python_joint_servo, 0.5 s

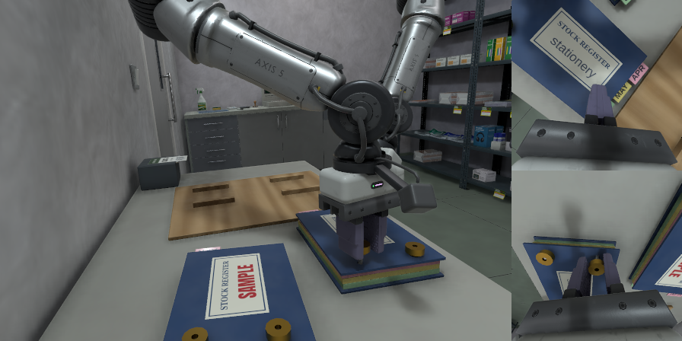R joints 33 21 -64 55 45 -61 -135, 488 -212 912, 1 0 -100, -21 -98 0, 23. L joints 52 1 -135 59 31 -1 -143, 372 -67 903, 5 -59 -81, -100 -9 0, 0. Torso joints 699. Base. Camera 725 -538 1119, -80 55 -25, 58 81 -7
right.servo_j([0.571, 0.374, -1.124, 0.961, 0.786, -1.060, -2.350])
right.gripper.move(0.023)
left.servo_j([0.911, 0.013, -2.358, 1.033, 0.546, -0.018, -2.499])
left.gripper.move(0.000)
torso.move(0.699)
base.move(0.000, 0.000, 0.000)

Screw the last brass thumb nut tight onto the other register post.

right.servo_j([0.572, 0.350, -1.124, 0.901, 0.792, -1.031, -2.377])
right.gripper.move(0.018)
left.servo_j([0.900, 0.007, -2.360, 1.011, 0.544, -0.011, -2.501])
